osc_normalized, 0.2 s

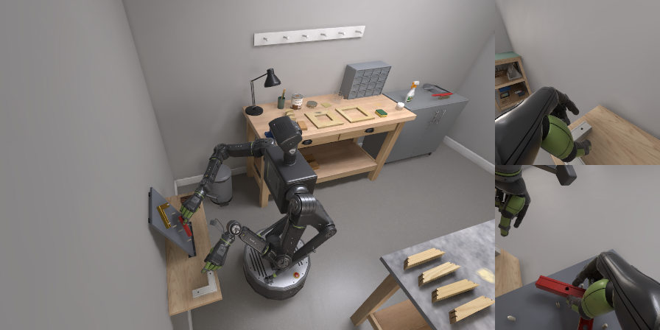R 581 26 197, 64 38 -67, 27 70 66, 7, tips 16 31 124, 17 60 126, 6 45 63, -10 43 56, -22 41 51. L 524 247 129, 63 -1 -78, -35 -89 -27, 30, tips 14 -16 124, 15 -78 125, 6 -43 74, -10 -40 66, -22 -39 60. Base. Camera 484 805 1227, -22 -72 -66, -96 29 0

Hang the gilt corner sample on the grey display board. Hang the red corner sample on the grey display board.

[0.000, 0.000, 0.000, 0.000, 0.000, 0.000, 1.00, 0.000, 0.000, 0.000, 0.000, 0.000, 0.000, 0.000, 0.000, 0.000, 0.000, 0.000, 0.000, 0.000, 0.000, 0.000, 0.005, 0.115, -0.102, -0.129, 0.046, 0.182, 0.38, 0.000, 0.000, 0.000, 0.000, 0.000, 0.000, 0.000, 0.000, 0.000, 0.000, 0.000, 0.000, 0.000, 0.000, 0.000, 0.000, 0.000, 0.000]
